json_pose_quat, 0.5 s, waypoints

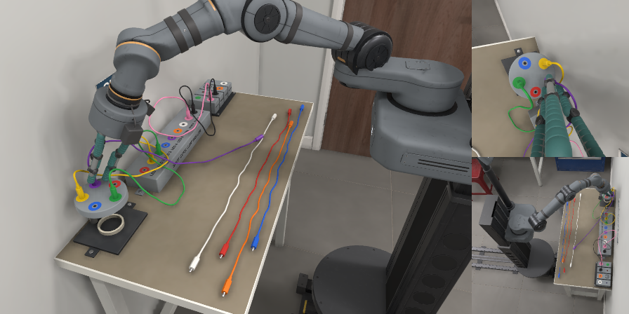R 719 380 143, 42 19 -89, 77 45 46, 23. Base. Camera 234 837 632, 26 -75 -61, -95 -32 -1
{"arm": {"position": [0.719, 0.380, 0.143], "rotation": [0.139, 0.487, 0.840, 0.192], "gripper": 0.023}, "base": [0.000, 0.000, 0.000]}

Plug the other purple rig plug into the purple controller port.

{"arm": {"position": [0.697, 0.366, 0.180], "rotation": [0.149, 0.524, 0.822, 0.165]}}
